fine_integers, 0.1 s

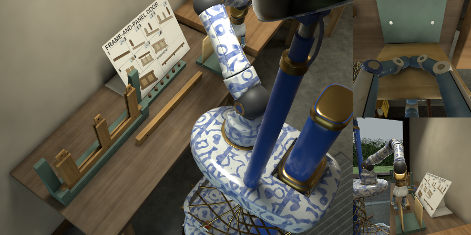R 375 -410 129, -1 0 -100, -45 -89 0, 10, tips 0 -13 144, 6 -2 144, -18 9 147. Base. Camera -137 661 1242, 35 -45 -82, -79 -62 0
37536,-41027,12898,30548,-7305,-99,1030,0,-1252,14417,635,-158,14414,-1805,949,14683,0,0,0

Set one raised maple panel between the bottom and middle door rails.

37674,-40882,15090,30643,-6758,-231,0,0,-549,14081,-741,-338,13695,76,-72,13693,14,-3,-2
